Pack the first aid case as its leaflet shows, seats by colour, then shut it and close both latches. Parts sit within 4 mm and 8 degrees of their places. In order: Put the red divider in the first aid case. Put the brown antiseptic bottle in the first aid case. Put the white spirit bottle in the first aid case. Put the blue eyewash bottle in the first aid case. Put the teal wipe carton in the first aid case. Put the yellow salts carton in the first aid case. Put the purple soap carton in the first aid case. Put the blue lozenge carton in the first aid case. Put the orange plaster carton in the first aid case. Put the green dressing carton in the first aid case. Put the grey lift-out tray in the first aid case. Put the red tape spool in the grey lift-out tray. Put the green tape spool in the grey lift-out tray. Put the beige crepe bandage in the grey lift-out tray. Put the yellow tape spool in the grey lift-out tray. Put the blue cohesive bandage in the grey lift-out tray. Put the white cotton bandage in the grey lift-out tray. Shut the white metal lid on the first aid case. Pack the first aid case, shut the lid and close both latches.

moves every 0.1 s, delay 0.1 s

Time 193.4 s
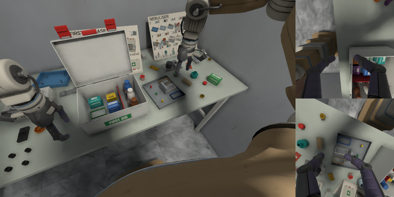C552 R542599366500600500427500432051t500437646i500506645e576512327 L428599293500600500461500592049t500533646i500468646e396503256

B499427500
B499431499
B499432499
B500437500
B500441500
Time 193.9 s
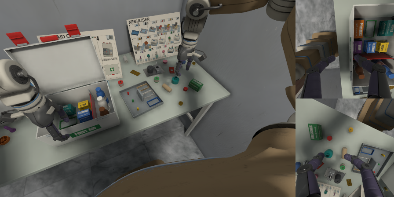C552 R542599366500600500427500432051t500437646i500506645e576512327 L427599293500600500461500592049t500533646i500468646e395503256

B499446500
B499452500
B500459500
B500466500
B500473500
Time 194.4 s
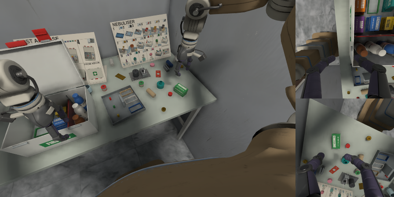C552 R542599366500600500427500432051t500437646i500506645e576511327 L427599293500600500461500592049t500533646i500468646e395503255

B500481500
B500489500
hold
L499499498
hold
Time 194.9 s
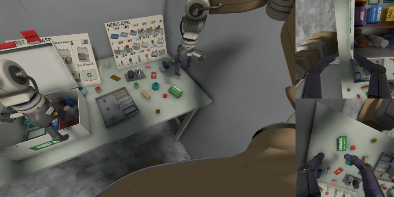C552 R542599366500600500427500432051t500437646i500506645e576511327 L427599293500600500461500592049t500533646i500468646e395503255

hold
hold
hold
hold
hold
R503507501t500524500i500530502
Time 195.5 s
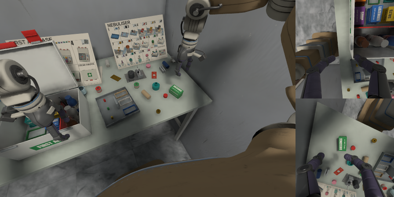C552 R542599366500600500427500432051t500437646i500506645e577512327 L428599293500600500461500592049t500533646i500468646e396503256

R507517504i500532502
R507528504
R503535501i500513499e501528508
R501536499e500530508
R501532498e499527506
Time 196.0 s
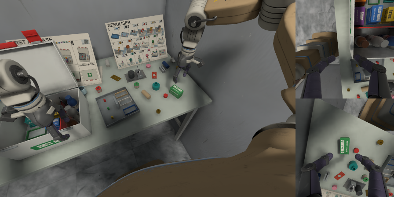C552 R544613368500600499427500432059t500461646i500537647e577523330 L428599293500600500461500592049t500533646i500468646e396503256

R500518498e500516503
hold
R499498499
hold
hold
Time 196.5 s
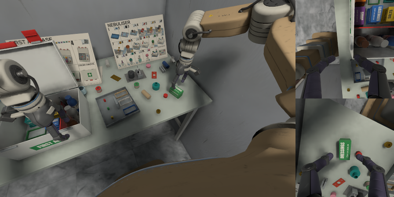C552 R545620368500600500427500432060t500461646i500538647e577526331 L428599293500600500461500592049t500533646i500468646e396503256

hold
hold
hold
R501498499
hold
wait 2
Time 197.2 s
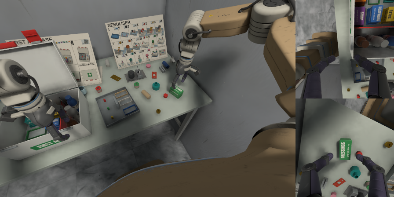C552 R545620368500600500427500432060t500461646i500538647e577526331 L428599293500600500461500592049t500533646i500468646e396503256

R499508498
R499517498
R500521498
R500520498
R500517498
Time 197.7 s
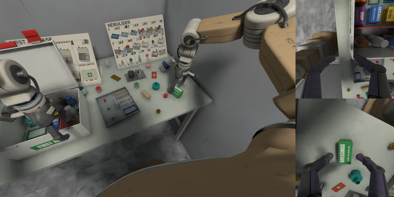C552 R545628368500600499427500432060t500461646i500538647e576532332 L428599293500600500461500592049t500533646i500468646e396503256

R500513498
R500507498
hold
hold
hold
Rt500512500i500488500
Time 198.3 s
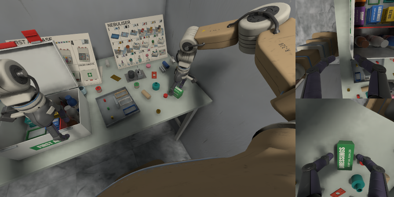C552 R545632368500600500427500432060t500461646i500538647e575534332 L428599293500600500461500592049t500533646i500468646e396503256

hold
Rt500512500i500488500
Rt500503499i500496499
Rt500508498i500489497
Rt500513496i500481494
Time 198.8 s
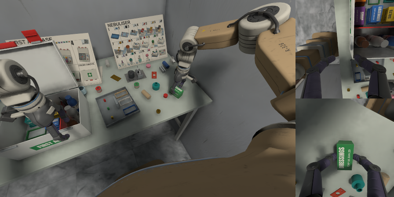C552 R545632368500600500427500432037t500473646i500527646e575534332 L428599293500600500461500592049t500533646i500468646e396503256

Rt500516495i500477492
hold
Rt500516495i500478493
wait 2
R500483498
R500466498500499500500
R500453498500495500500
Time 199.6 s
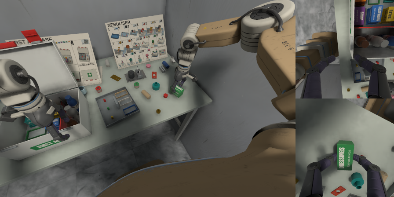C552 R545626368500600500427500431034t500475646i500526646e577530331 L428599293500600500461500592049t500533646i500468646e396503256

R500447498500491500500
R499447498500486500500
R496448497500482500500
R487453491499480499500e487470493
R477460485499480499500
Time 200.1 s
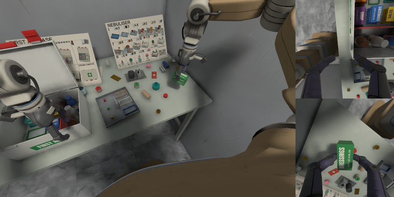C552 R542600367499600500448500415033t500475646i500526646e578514328 L428599293500600500461500592049t500533646i500468646e396503256

R466474478500481499500
R459488474500481500500
R455495472500480500500
R455497472499480500500
R455498472499480500500
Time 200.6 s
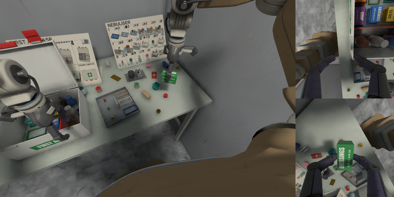C552 R522593354500600500482500402033t500475646i500526646e566508327 L428599293500600500461500592049t500533646i500468646e396503256

R456498473500480500500
R456498472500480501500e464495494
R456498472500481501500
R457497473500481501500
R457497474500481500500
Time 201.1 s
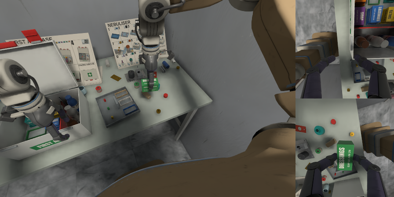C552 R498592340500600500518500402033t500475646i500526646e548506323 L428599293500600500461500592049t500533646i500468646e396503256

R462498477500483500500
R470499481500487501500
R484499488500492501500
hold
hold
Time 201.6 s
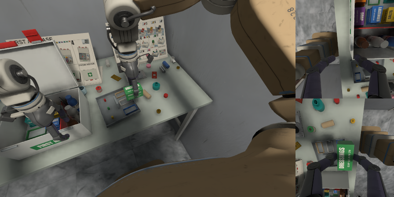C552 R485592333500600500537500407033t500475646i500526646e537506319 L428599293500600500461500592049t500533646i500468646e397503256

hold
hold
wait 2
R502499500
hold
R502499499
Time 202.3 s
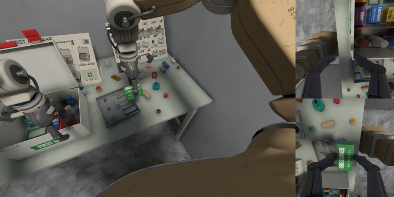C552 R486592333500600500537500407033t500475646i500526646e537506319 L428599293500600500461500592049t500533646i500468646e396503256

hold
hold
B500502500
B501507500
B502515500
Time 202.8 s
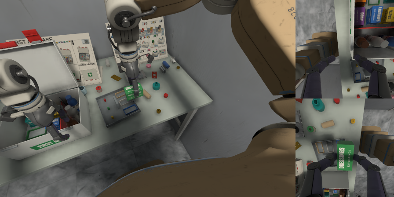C552 R485592333500600500537500407033t500475646i500526646e536506319 L428599293500600500461500592049t500533646i500468646e396503256

B504524500
B505532500
B506539500
B507547500
B508552500
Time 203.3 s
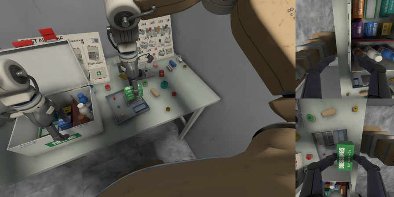C552 R485592333500600500537500407033t500475646i500526646e536506319 L427599293500600500461500592049t500533646i500468646e396503256

B509558500
B510564499
B510566500
B510569500
B511570500
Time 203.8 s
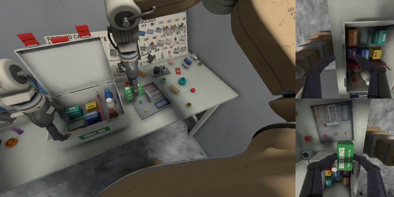C552 R486592333500600500537500407033t500475646i500526646e537506319 L428599293500600500461500592049t500533646i500468646e396503256

B511571500
B511571500
B510570500
B510567500
B510563500
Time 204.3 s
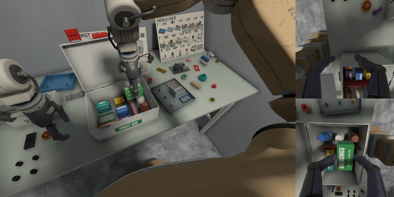C552 R486592333500600500537500407033t500475646i500526646e538506319 L428599293500600500461500592049t500533646i500468646e397503256

B509559500
B508555499
B507548499
B506541500
B505534500
